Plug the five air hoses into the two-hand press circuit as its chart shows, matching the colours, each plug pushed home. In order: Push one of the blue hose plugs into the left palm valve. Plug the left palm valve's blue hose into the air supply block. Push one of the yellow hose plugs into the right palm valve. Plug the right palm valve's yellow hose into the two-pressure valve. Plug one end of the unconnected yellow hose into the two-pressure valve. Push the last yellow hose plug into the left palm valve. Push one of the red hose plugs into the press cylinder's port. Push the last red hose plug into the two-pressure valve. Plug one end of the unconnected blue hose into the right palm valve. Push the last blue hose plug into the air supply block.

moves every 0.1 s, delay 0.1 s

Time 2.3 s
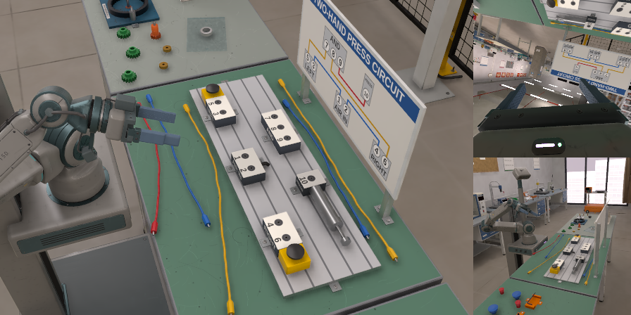C546 R473691450595529506483535592110e352726414

hold
R500498500
R500493500e500493500
R500487500e500487500
R500480500e500480500
R500476500e500476500
R500471500e501472500
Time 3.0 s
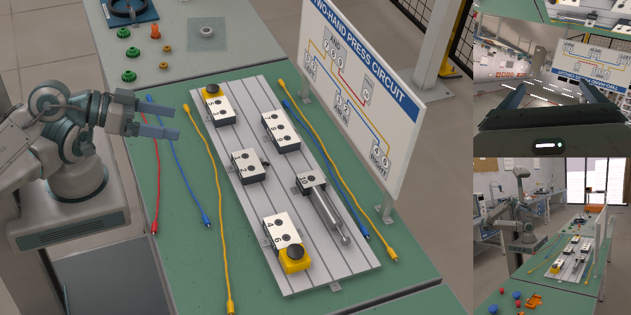C546 R473685450595529506483535592110e353719414

R500473500e501473500
R500474500e500474500
R500476500e500476500
R500475500e500475500
R500476500e500476500
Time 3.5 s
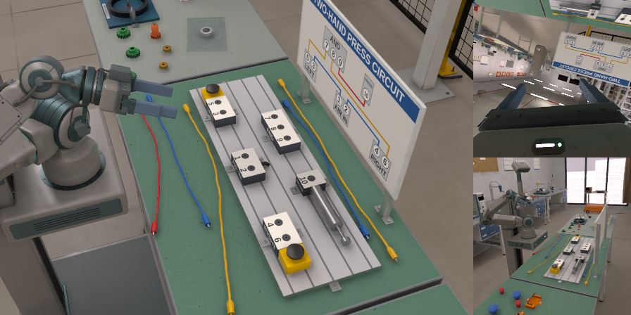C546 R473672450595530506483535592110e353706414

R500475500e500475500
R500476500e500476500
R500476500e500476500
R500476500e500476500
R500476500e500476500
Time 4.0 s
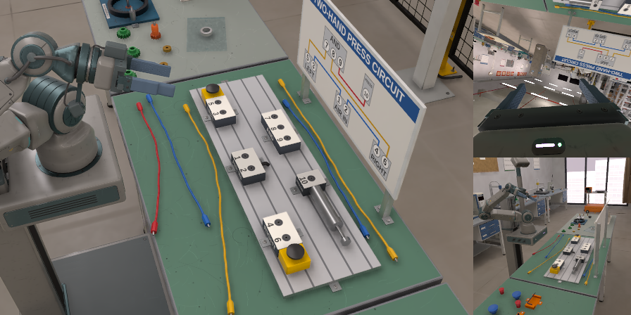C546 R473659450595530506483535592110e353693414

R500479500e499478500
R500484500e499482500
R500491500e499489500
hold
hold
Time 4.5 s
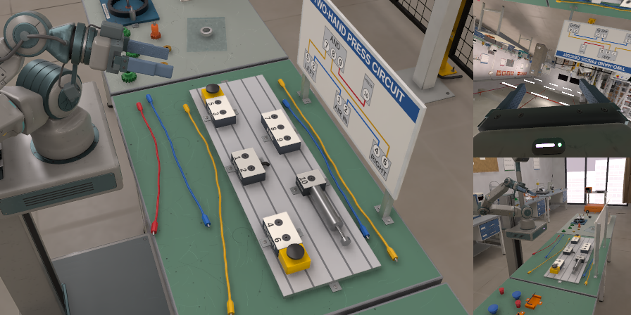C546 R473651450595530506483535592110e352686414

hold
R502501503500503501500
R504504506500507502500
R506508510501513503500e501470509
R508510513501519503500e505459511
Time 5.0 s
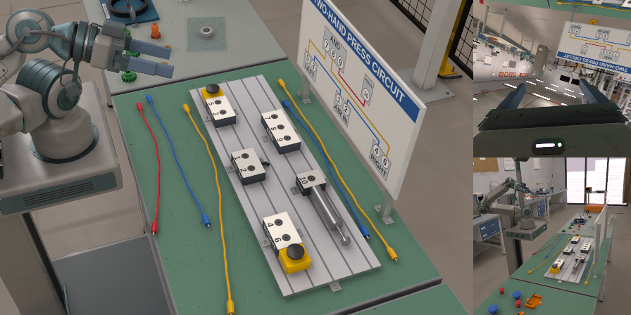C546 R474652451595531500488535593110e351679416

R510512515502523504500e511446515
R510513516502524505500e515434524
R509513516502525505500e519429532
R509513516503525505500e524427540
R508513516503525504500e529430546
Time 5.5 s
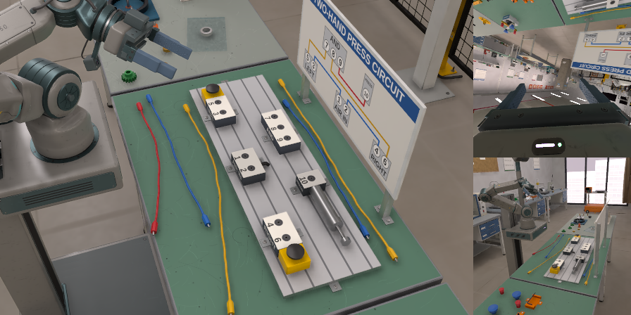C546 R478659458585538465523532592110e359648429

R508514517504525504500e535434551
R508515516504525504500e539441555
R508515517504525504500e542448559
R508515517504525503500e543456561
R508515517505526502500
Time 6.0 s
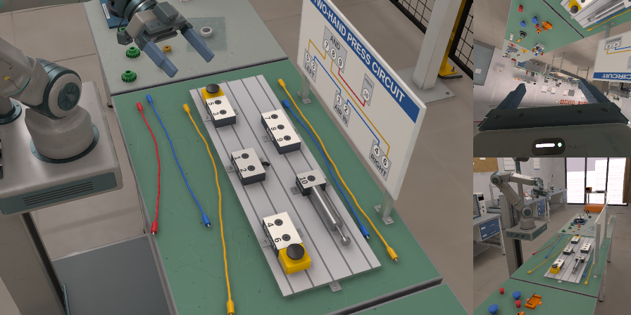C546 R482666467561546435558530576110e378619457

R508516517505526502500
R508517518505525502460
R507518519505525502460
R508518519505525501460
R508518519504525500461
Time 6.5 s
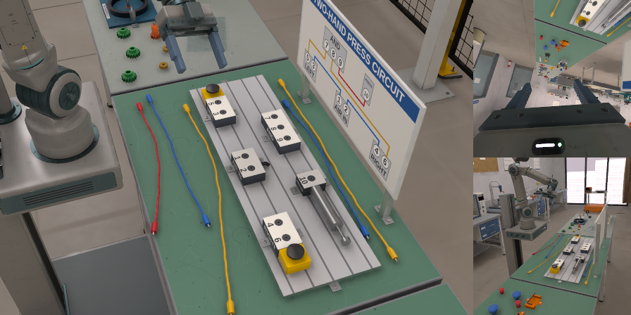C546 R486675476527554420585526546061e399609490

R509518519504525500500
R508519519504525500500
R509520520505525499500
R508520520504525499500
R509520520504525498500
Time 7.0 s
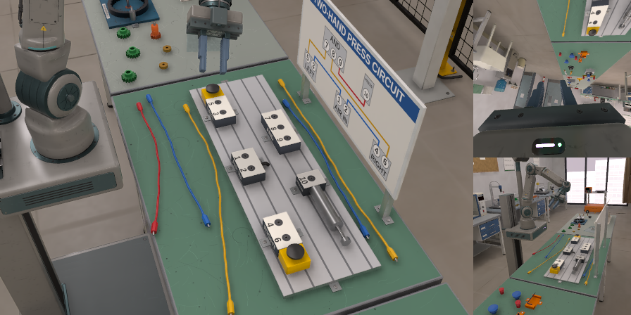C546 R490684486492559420597523507032e418614519

R509520521504525498500
R509521521504525498500
R509521521503525498500
R510522521502525497500
R510522522502525497500e534527518
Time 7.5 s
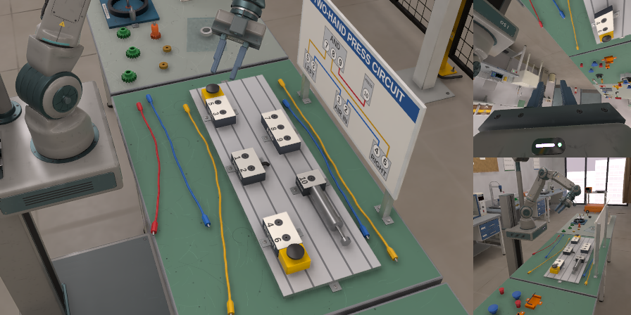C546 R495695496461564434592521466032e437626532

R510522522502525497500e532527515
R511522522502525497500
R511522522502525497500
R511523522501525497500
R511523523501525497500
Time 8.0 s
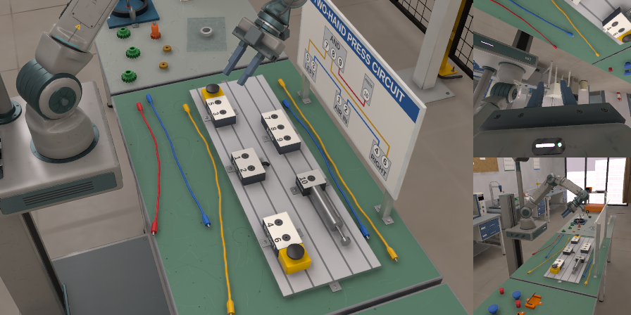C546 R500707507441569457570517431032e452639537

R512524523500526497500
R512524523500526497500
R513524523500526497500
R513524523500525497500
R513524523499525497500e516520501
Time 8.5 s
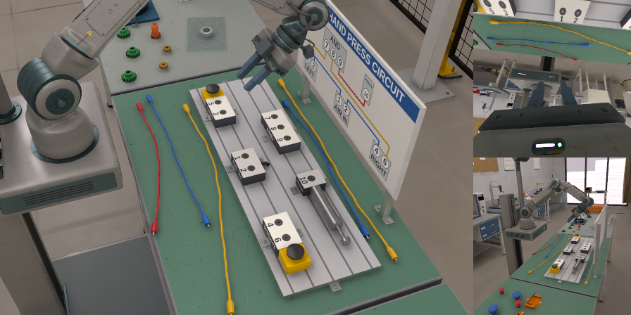C546 R506719519432572486535514407032e463650536

R514525524499525497500
R514525524499526498500
R515525524499526498500
R515525523498526498500
R515525524498525498500e508508494
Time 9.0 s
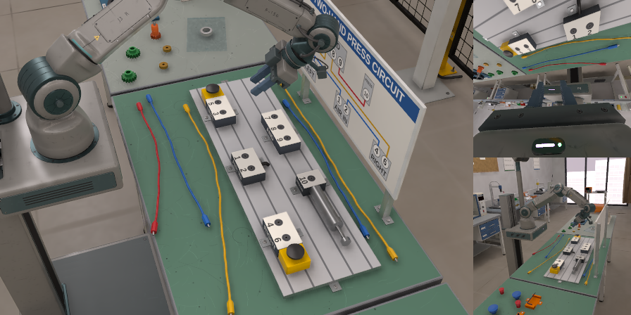C546 R512730530434574511497511401032e469657536

R515525524498525499500e507507493
R516525524498526499500
R517525524498526499500
R517526524498526499500
R518525523498525500500
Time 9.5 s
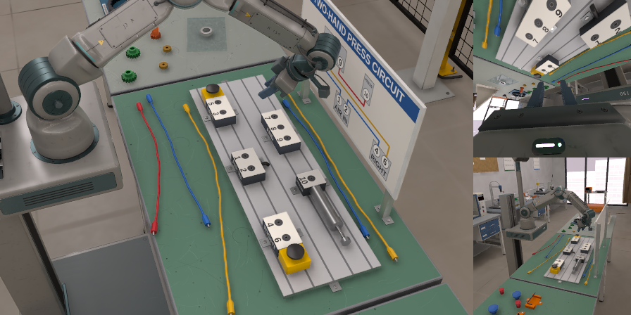C546 R521744543448577537451508413032e473663535

R518525523498525500500
R518525524498526500500
R518525523498526500500e500510510
R519525522498526501500
R520526522498525501500
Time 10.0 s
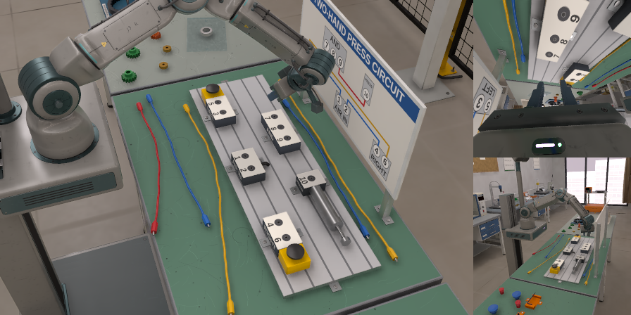C546 R530757555467578553418504443032e474668539

R519524521498525501500
R518524519498525501500
R517522517498524501500
R514521515498522501500
R510516510499517501500e496506511
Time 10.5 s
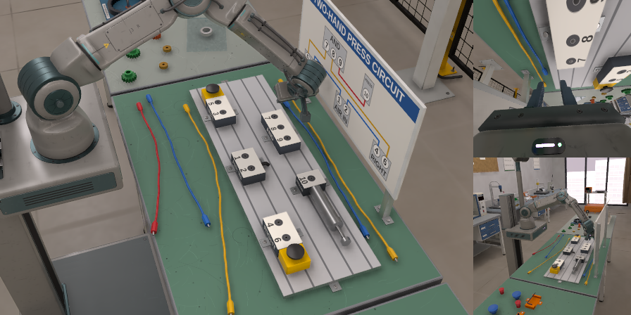C546 R539769565490580559402501482032e473673543

R507511506499512500500
R504505503
R501502501
R500500499500500500500
hold
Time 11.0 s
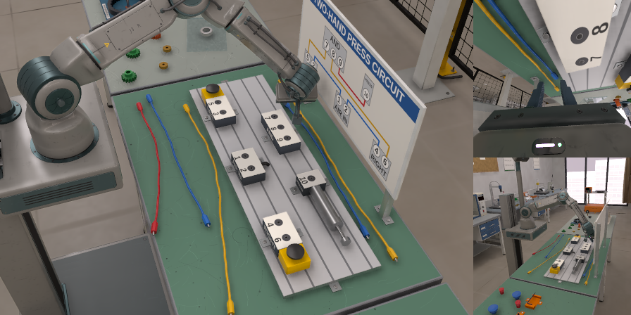C546 R541773567498581559400500496032e472674545

hold
R499502503500500500489
R499505507501499500500
R499510513
R499513517502499500500
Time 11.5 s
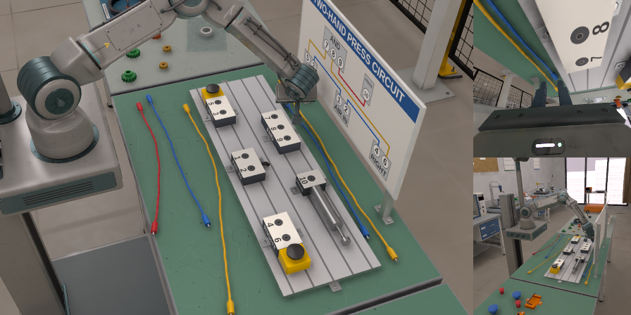C546 R541775569497580559400500495021e473676546

R498515521502499500500
R498516521502499500500
R499516520
R499515519
R499514515
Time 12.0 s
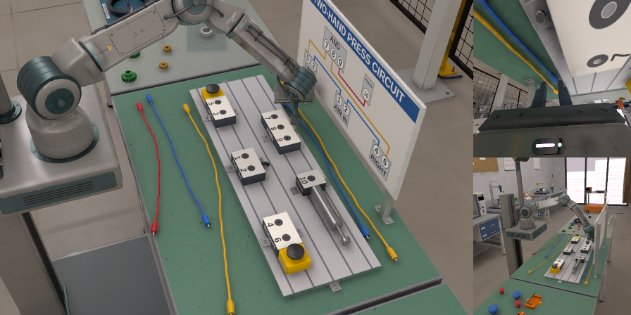C546 R540782578496579561400500494021e473682548

R500514510
R500511506
R500508503
hold
hold
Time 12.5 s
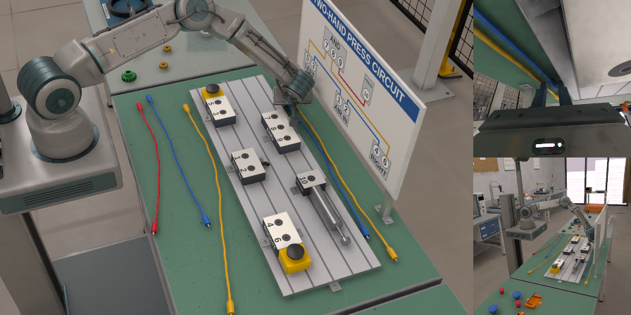C546 R540788583496579561400500494021e474686549

hold
R500500500500500500479
hold
hold
hold
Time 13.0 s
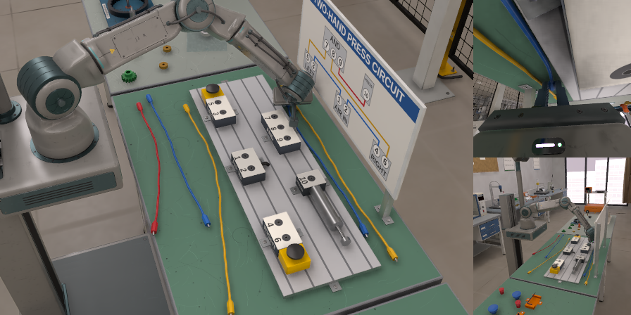C546 R540788583496579561400500494014e474686549

hold
hold
R499498498e498499502
R499495495499499500500e498496501
R496489490497497500500e496491502
R493483485495495500500e494485503
